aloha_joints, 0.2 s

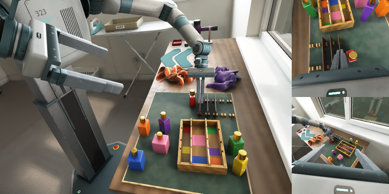R joints 46 57 -22 141 -90 73 28, 475 -160 459, 36 71 -60, 74 -61 -27, 128. L joints 54 61 -85 96 -87 43 -50, 557 305 54, 14 -48 -87, -96 -28 0, 3. Torso joints 811. Camera 775 -442 636, -49 67 -56, 85 50 -15
[0.946, 1.056, -1.488, 1.671, -1.511, 0.753, -0.865, 0.02, 0.797, 1.002, -0.376, 2.463, -1.573, 1.270, 0.494, 1.00, 0.811]

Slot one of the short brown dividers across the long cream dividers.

[0.951, 1.061, -1.487, 1.679, -1.512, 0.758, -0.859, 0.00, 0.797, 1.002, -0.376, 2.463, -1.573, 1.270, 0.494, 1.00, 0.811]
